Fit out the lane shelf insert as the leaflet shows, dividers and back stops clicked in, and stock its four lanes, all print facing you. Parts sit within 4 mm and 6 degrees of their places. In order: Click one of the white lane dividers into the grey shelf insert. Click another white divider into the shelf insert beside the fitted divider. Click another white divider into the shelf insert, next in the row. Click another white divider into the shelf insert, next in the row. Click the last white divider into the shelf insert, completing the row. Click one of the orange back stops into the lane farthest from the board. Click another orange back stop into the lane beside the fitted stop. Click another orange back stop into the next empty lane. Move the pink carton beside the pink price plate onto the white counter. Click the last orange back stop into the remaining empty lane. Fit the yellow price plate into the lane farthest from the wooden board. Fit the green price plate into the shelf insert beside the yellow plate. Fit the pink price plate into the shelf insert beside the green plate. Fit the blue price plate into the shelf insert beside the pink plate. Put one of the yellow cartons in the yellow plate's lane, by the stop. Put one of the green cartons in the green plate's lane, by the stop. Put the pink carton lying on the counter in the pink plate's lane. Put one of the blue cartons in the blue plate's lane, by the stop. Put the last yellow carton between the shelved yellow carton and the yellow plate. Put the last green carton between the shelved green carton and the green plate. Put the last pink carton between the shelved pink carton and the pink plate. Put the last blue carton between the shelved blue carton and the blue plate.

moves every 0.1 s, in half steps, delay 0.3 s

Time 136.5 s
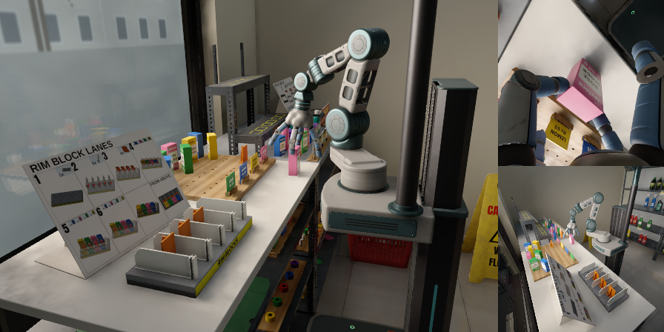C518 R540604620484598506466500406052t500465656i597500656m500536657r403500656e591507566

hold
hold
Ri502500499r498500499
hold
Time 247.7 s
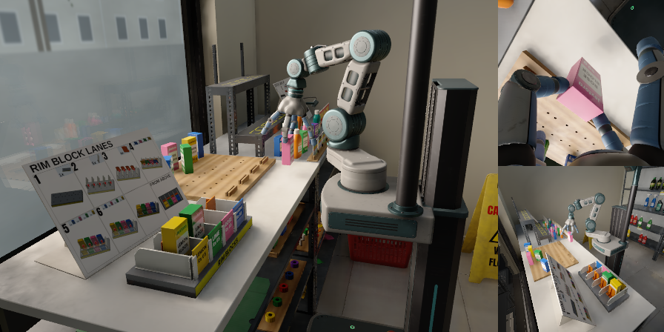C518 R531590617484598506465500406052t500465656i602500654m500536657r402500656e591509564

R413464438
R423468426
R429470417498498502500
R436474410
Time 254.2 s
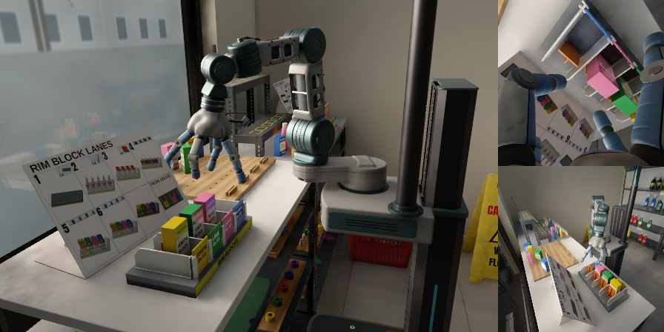C518 R467580493480598499465492407061t500460657i609500649m500540657r392500650e538506537

R483490613506506505500r498500498e518498544
R483492613505506507500
R483494613505506507500
R484494611507506507500
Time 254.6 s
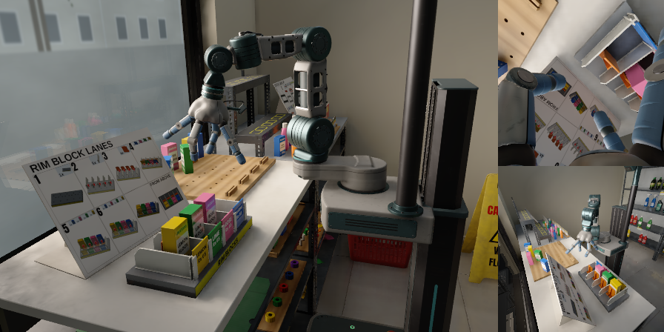C518 R463574519476597503463493407064t500459657i623500639m500541657r377500639e543505547

R484494611507508507500
R485494613507508509500
R485494613507506509500
R485496613505506507500
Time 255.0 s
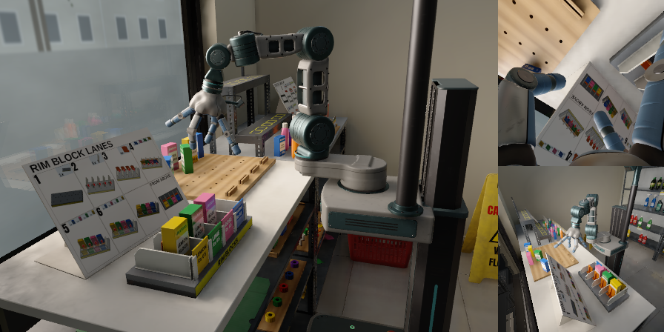C518 R459573543472596508459495409064t500459657i624500639m500541657r376500639e547505555

R484496611505506507500
R483498613507508509500
R485498613507508509500
R485500613507506509500
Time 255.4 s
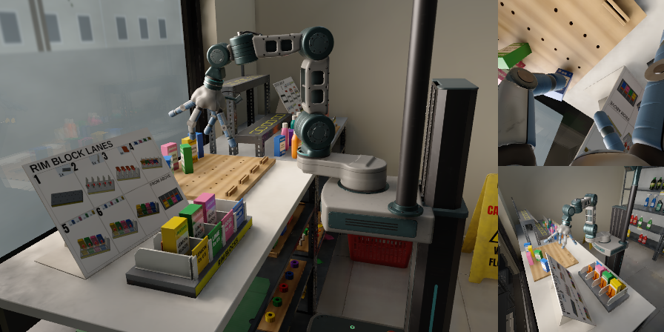C518 R456572568468594513455497411064t500459657i624500638m500541657r376500639e548505560

R483502613507506509500
R483502613505506509500
R485504613505506509500
R485506613507506509500
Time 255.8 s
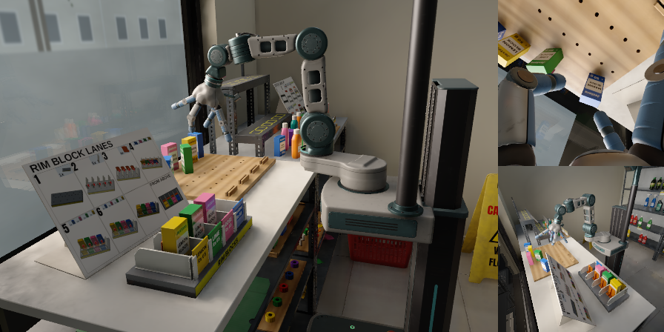C518 R453571589464591518451498413064t500459657i624500638m500541657r376500639e546505566

R486506611507506509500
R484506611505506509500
R483508613505506509500
R485512613505506507500
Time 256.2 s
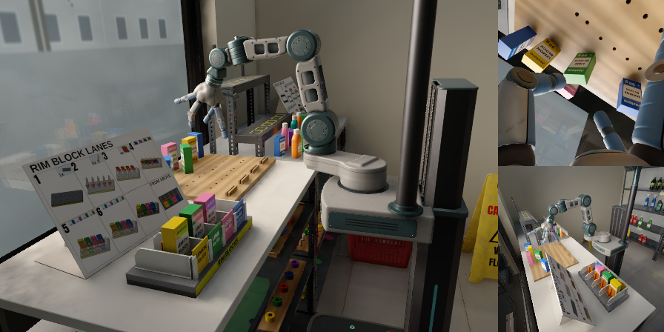C518 R449572616459588524448499415064t500459657i624500638m500541657r376500639e541507573

R484514611505506507500
R484518609505504507500
R484526609505504507500
R485536599503504506500
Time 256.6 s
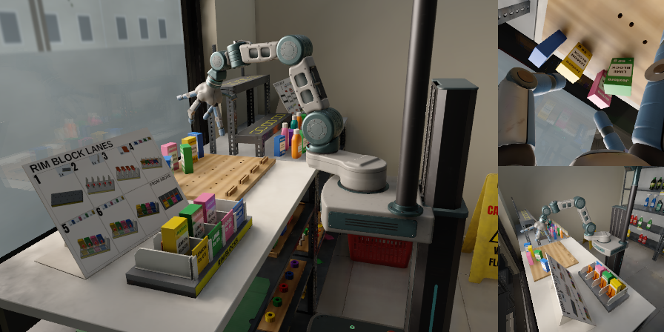C518 R445574640457585529444500417064t500459657i624500638m500541657r376500639e535511584

R487548579
R491550553502502504500
R496546526
R497532506
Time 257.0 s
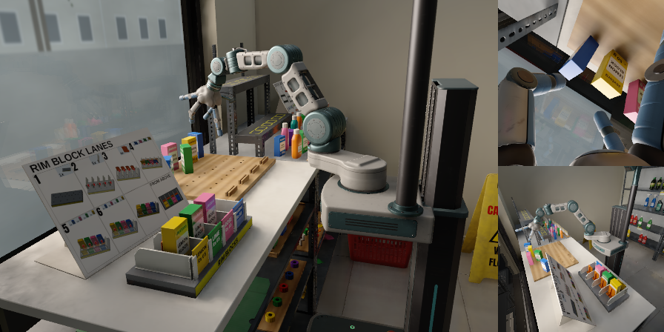C518 R442580663455583533442500419064t500459657i624500638m500541657r376500639e528519597

R498514498502500500500
hold
hold
hold
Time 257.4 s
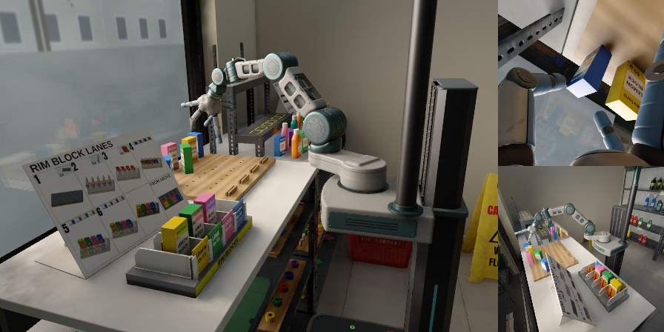C518 R441589671454582533441500419064t500459657i624500638m500541657r376500639e525524603

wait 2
Rt500504500m500496500
hold
Rt500504501m500496501
Rt500504501m500496501
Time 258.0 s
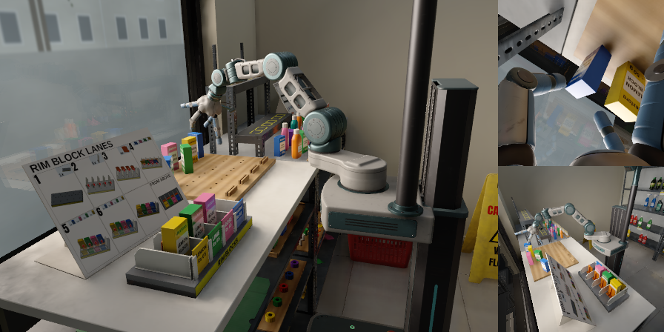C518 R441589671454582534441500419064t500459657i624500638m500541657r376500639e525524602

Rt500504500m500496500
Rt500506498i499500501m500490497r501500500
Rt500502499i500500499m500497499r500500499
Rt500500501m500501500r499500499
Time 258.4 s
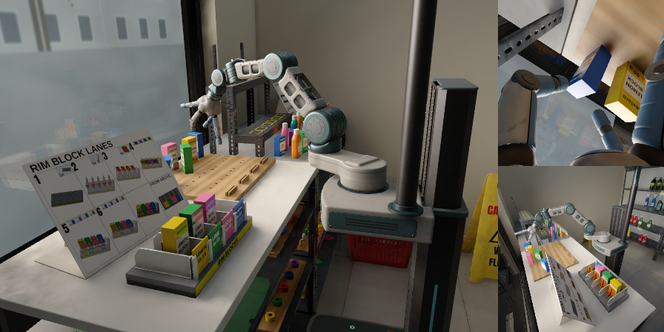C518 R441589671454582534441500419054t500464658i624500638m500537658r376500639e525524602

R496502504i501500499m500503501
R487506509
R476512516
R466520525500498500500
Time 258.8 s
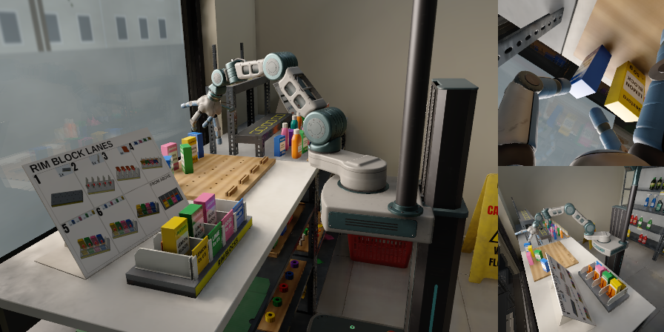C518 R441589671454582534441500419045t500467657i623500638m500532657r377500638e525524602

R468528525
R476534518
R487532507
R496528502
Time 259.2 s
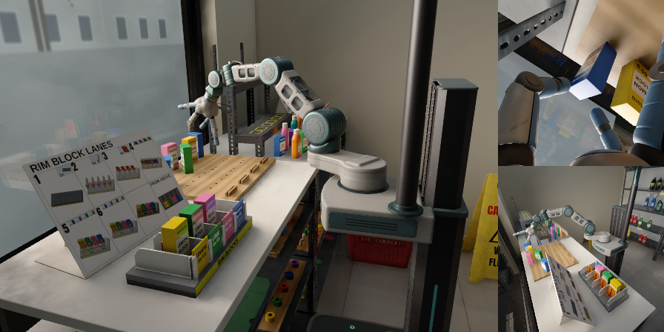C518 R436591674454582534441500419047t500467658i624500638m500533657r376500638e521529605

R500520500
hold
hold
hold
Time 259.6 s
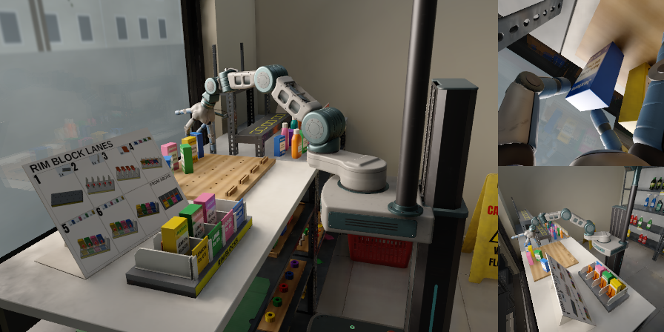C518 R433598676454582533442500419048t500467658i624500638m500533657r376500638e517535608

hold
Rt500506499m500495500
Rm500490500
Rt500506500
Rt500504500m500496500
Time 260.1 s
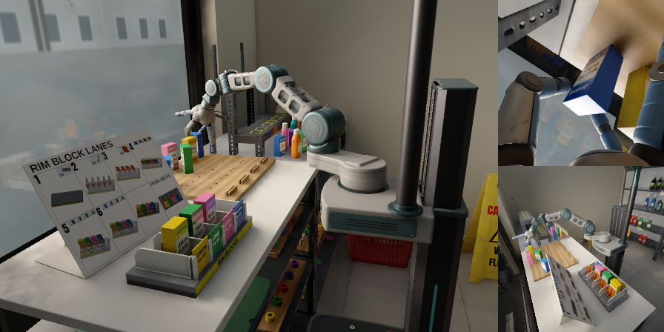C518 R433600676453582534442500419047t500467658i624500638m500533657r376500638e517535608

Rt500504500m500497500
Rt500507497i497500502m500488495r503500503
Rt500514492i493500506m500475487r507500506
Rt500516491m500472484
